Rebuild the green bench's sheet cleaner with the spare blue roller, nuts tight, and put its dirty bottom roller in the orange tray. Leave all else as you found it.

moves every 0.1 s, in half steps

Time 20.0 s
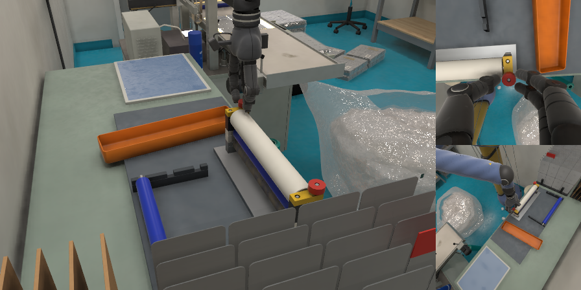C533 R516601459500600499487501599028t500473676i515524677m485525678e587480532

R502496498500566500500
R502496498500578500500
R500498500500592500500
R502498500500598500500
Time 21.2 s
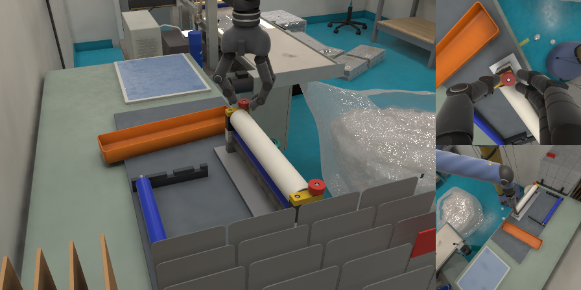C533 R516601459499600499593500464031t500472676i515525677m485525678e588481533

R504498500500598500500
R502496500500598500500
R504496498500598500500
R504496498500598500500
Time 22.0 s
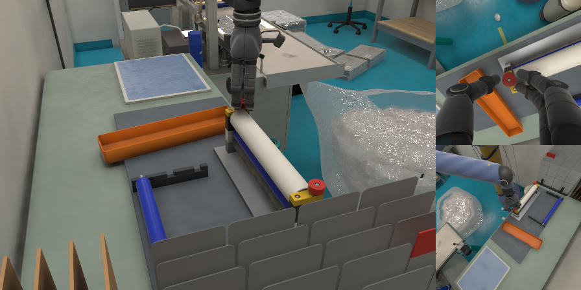C533 R516601460499600500485499401031t500472676i515525677m485525678e588483533

R504496498500600498500
R504496496500598500500
R504496498500598500500
R504496498498598500500
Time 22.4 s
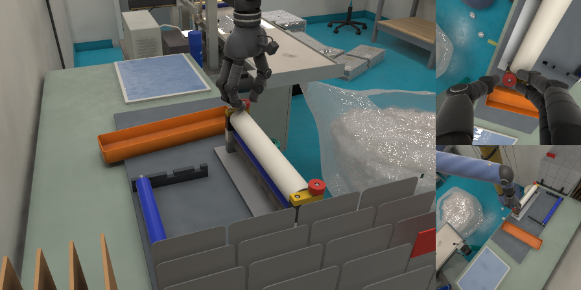C533 R516601460500600500417500444030t500472676i515525677m485525678e588484533

R502498498498598500500i500501501
R502498496500598500500
R502496496500596500500
R504496498500586500500
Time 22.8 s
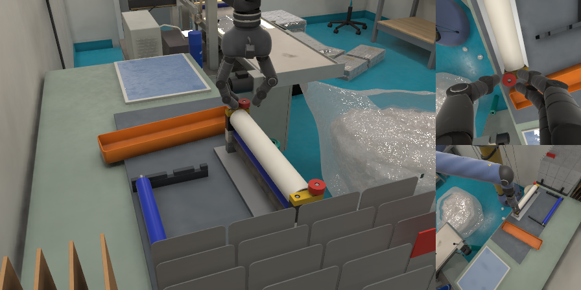C533 R516601459500600500401500512031t500472676i515526678m485525678e588484533

R502496498500574500500
R504496498500546500500
hold
hold
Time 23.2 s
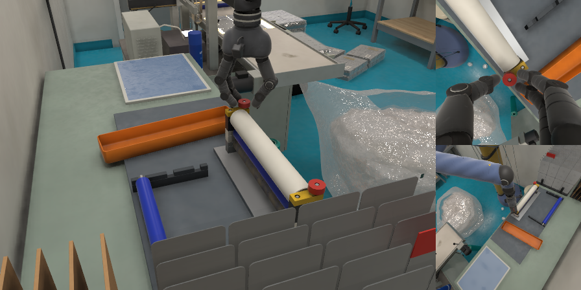C533 R516601459500600500408500539031t500472676i515526678m485525678e588485533

R502496498
Re496480498
hold
hold
R502496496
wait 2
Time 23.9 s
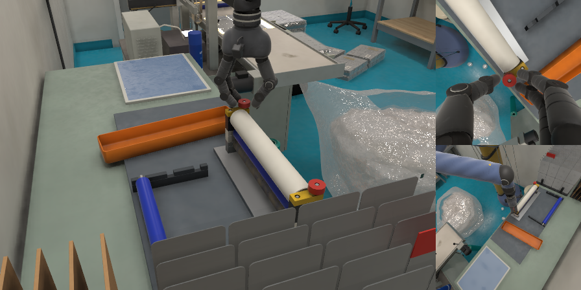C533 R516601459500600500408500538031t500472676i515526678m485525678e588485533

hold
R502498500500498500500t500506501i500495500m500496501
R502496500500496500500t500510500
R502496500500494500500t500505500i500495500m500495500
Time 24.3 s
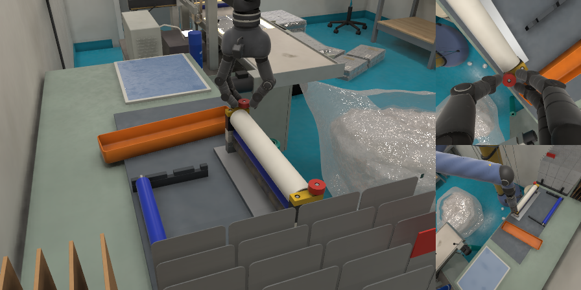C533 R516601459500600500407500536022t500478677i515522678m485522678e588485533

R502496498500494502500t500501500i500495500m500494500
R502496498500490502500t500503499i500499500m500499500
R502496498500480500500t500508498i500497499m500497499
R502496500500462500500t500511496i500495498m500494497
